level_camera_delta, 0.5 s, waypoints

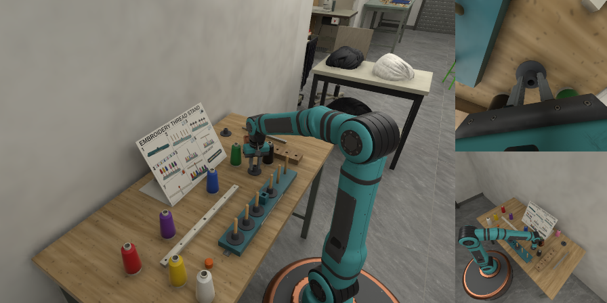R 133 851 1113, 0 100 0, -98 0 -21, 26. Base. Camera 883, 0 57 82, 100 -1 0

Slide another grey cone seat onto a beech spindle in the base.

R553379437500500500475 B500500500
